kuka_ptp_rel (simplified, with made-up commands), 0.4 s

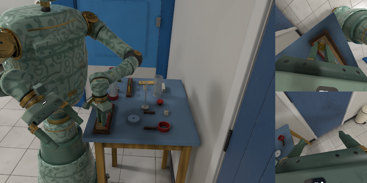R joints 39 79 -33 134 69 -69 -116, 480 -313 267, 76 16 -63, 20 -98 0, 110. L joints 67 11 -90 104 98 -112 -157, 343 -15 55, 1 0 -100, -96 27 -1, 22. Torso joints 384. Base. Camera 921 -641 717, -45 73 -51, 84 54 3

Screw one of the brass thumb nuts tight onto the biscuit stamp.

L: PTP_REL {A1 0.17, A2 0.02, A3 -0.02, A4 0.14, A5 0.18, A6 -0.03, A7 0.44}
L: GRIP(33.7)
